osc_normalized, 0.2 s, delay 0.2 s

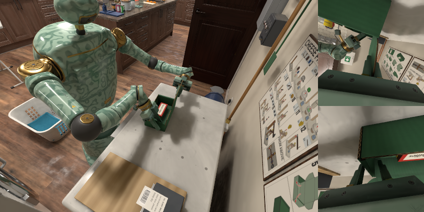R 528 -37 43, 63 -2 -78, -12 99 -11, 40. L 552 160 124, 8 -99 -13, 99 9 -10, 2. Base. Camera 696 -494 656, -26 67 -70, 90 42 7

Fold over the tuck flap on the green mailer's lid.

[-0.018, -0.015, 0.173, 0.120, 0.023, 0.321, 0.32, 0.000, 0.000, 0.000, 0.000, 0.000, 0.000, 1.00, 0.000, 0.000, 0.000]
